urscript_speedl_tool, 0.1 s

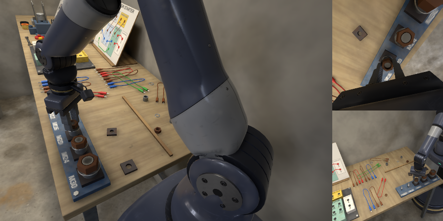R -240 411 433, 0 100 0, -15 0 -99, 29. Base. Camera 483, 9 59 80, 99 -15 0

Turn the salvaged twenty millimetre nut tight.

speedl(in_tool([0.000, 0.000, 0.000, -0.01, -0.01, 0.15]), a=5)
rq_move(254)
set_base([0.000, 0.000, 0.00])
